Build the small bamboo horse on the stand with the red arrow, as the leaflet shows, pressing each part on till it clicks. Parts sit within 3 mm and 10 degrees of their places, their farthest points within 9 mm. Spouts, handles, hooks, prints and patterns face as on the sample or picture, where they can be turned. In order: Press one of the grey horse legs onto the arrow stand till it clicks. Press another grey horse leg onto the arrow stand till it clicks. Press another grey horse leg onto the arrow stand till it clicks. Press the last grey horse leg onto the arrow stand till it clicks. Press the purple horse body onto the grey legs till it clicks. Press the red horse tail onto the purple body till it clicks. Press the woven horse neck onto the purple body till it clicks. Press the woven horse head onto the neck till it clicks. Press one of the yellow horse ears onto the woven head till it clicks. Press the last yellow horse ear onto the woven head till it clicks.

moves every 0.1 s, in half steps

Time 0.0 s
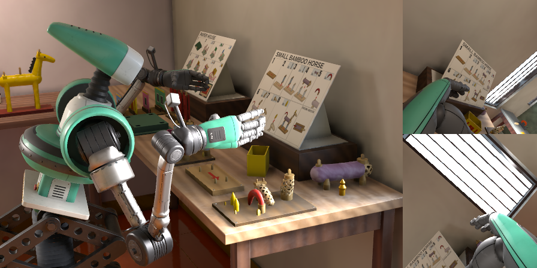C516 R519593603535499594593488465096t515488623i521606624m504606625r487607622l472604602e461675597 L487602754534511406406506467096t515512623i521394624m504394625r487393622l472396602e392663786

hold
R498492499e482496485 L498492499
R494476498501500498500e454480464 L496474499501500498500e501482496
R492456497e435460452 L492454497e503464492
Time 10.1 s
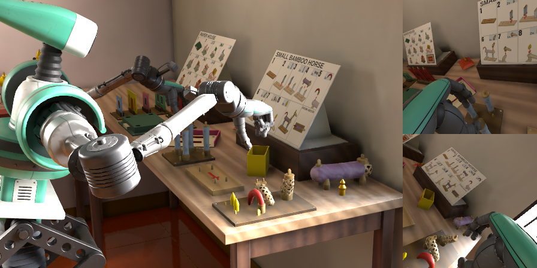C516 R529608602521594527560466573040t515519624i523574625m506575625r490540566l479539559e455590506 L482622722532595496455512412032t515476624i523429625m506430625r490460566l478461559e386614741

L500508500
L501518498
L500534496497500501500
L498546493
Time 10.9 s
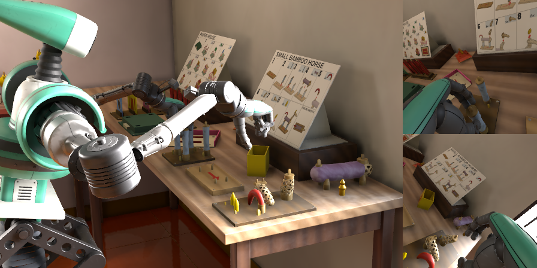C516 R529608602521594527560466573040t515519624i523574625m506575625r490540566l479539559e455590506 L482636721532595495454511412026t515474624i523432625m506433625r490460566l478461559e382617740

L500512500t500499500i501500500m501500500
Lt500496499i500502499m500502499r500500498
Lt500501500i500499500m500499500r500500499
Lt500497500i500502500m500502500
Lt500501501i500500501m500500501r500500501
Lt500497501i500504501m500504501
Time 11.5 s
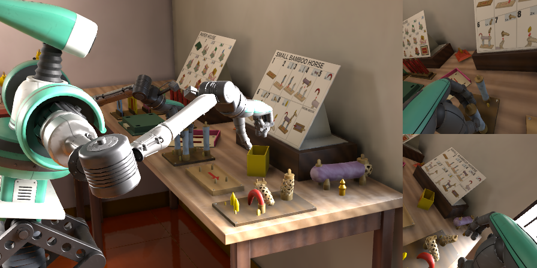C516 R529608602521594527560466573040t515519624i523574625m506575625r490540566l479539559e455590506 L482637721532595495454511412023t515471624i524434625m506434625r490460566l478461559e381618740

Lt500497500i500504500m500504500
Lt500495500i500506500m500505500
Lt500495500i500506500m500505500
Lt500499500i500501500m500501500
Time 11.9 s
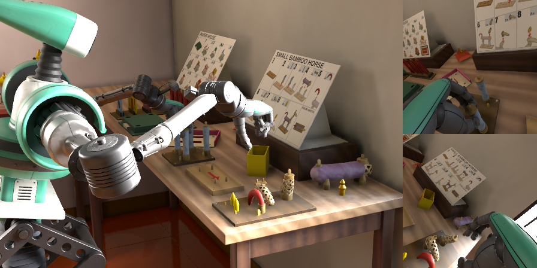C516 R529608602521594527560466573040t515519624i523574625m506575625r490540566l479539559e455590506 L482637721532595495454511412016t515469625i524438626m506438626r490460566l478461559e381618740

Lt500495498i499502498m500502498r500500499
Lt501490497i499504498m500503498r500500497l501499498
Lt501488496i499505498m500505498
L500494500r500500497l501499497
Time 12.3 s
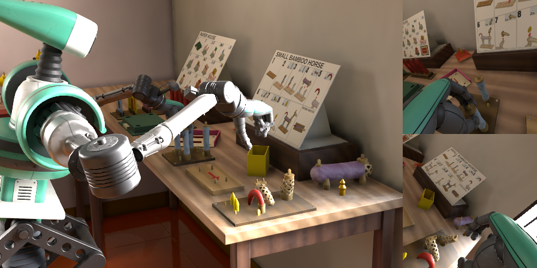C516 R529608602521594527560466573040t515519624i523574625m506575625r490540566l479539559e455590506 L482637721532595495454511412014t516468624i524438625m507438625r490460564l479460557e382618740

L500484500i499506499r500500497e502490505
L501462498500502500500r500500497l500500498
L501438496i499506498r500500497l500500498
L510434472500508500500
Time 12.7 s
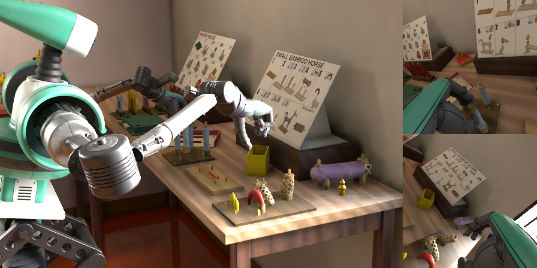C516 R529608602521594527560466573040t515519624i523574625m506575625r490540566l479539559e455590506 L482628721532595495454511412014t515468624i524439625m507439625r490460560l479460554e384616741

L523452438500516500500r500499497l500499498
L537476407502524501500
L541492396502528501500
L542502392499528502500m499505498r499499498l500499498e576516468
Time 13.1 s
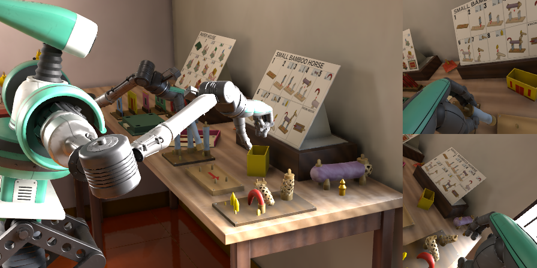C516 R529608602521594527560466573040t515519624i523574625m506575625r490540566l479539559e455590506 L489624702530595491440511421014t515468624i524439625m507439625r490459558l478459553e398619737

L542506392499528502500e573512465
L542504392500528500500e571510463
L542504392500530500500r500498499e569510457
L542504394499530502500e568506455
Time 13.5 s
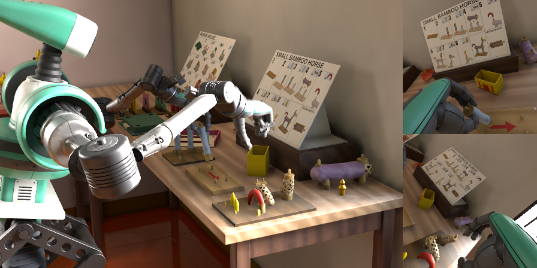C516 R529608602521594527560466573040t515519624i523574625m506575625r490540566l479539559e455590506 L497625681526595485425510434014t516467624i524439625m506439625r490457556l478458551e412621729

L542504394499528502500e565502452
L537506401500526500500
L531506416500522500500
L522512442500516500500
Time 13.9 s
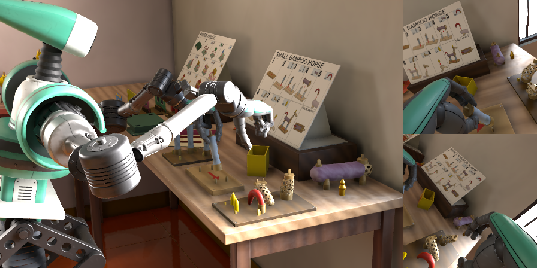C516 R529608602521594527560466573040t515519624i523574625m506575625r490540566l479539559e455590506 L504626662522596481415510448014t516467624i524439625m506439625r490457556l478458551e424621719

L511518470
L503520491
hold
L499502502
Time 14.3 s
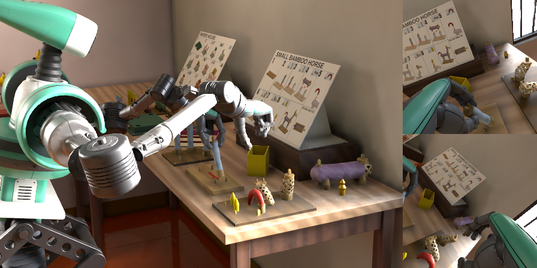C516 R529608602521594527560466573040t515519624i523574625m506575625r490540566l479539559e455590506 L505629660522596481414510449014t516467624i524439625m506439625r490457556l478458551e425623717

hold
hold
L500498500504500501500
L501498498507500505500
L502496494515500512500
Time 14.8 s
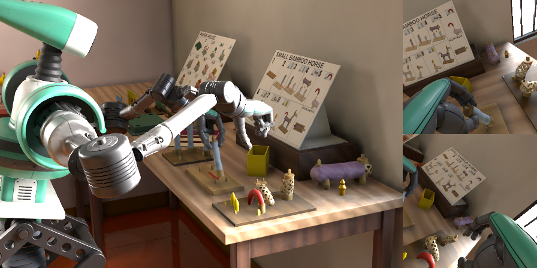C516 R529608602521594527560466573040t515519624i523574625m506575625r490540566l479539559e455590506 L505629660521596483414510450014t516467624i524439625m506439625r490457556l478458551e426622717

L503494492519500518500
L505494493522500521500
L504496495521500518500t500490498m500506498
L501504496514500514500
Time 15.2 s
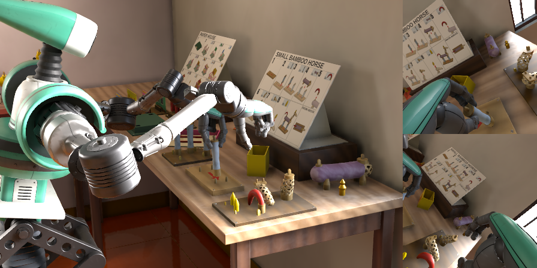C516 R529608602521594527560466573040t515519624i523574625m506575625r490540566l479539559e455590506 L505629659509600496413506450014t515467624i524439625m506439625r490457556l478458551e433617712

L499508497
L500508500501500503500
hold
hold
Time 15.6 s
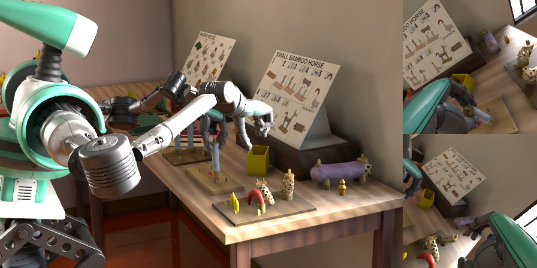C516 R529608602521594527560466573040t515519624i523574625m506575625r490540566l479539559e455590506 L505630659506600499413504451014t515468624i524439625m506439625r490457556l478458551e434616711

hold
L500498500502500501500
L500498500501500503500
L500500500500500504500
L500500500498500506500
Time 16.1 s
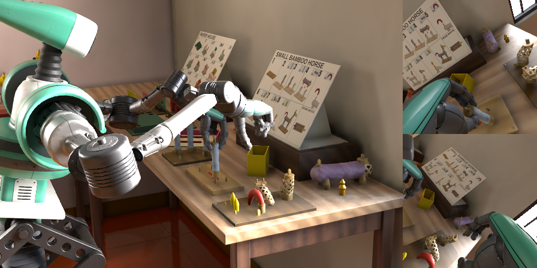C516 R529608602521594527560466573040t515519624i523574625m506575625r490540566l479539559e455590506 L505630659503600500413503451014t515468624i524439625m506439625r490457556l478458551e434616710

hold
hold
L500502500
L500506500
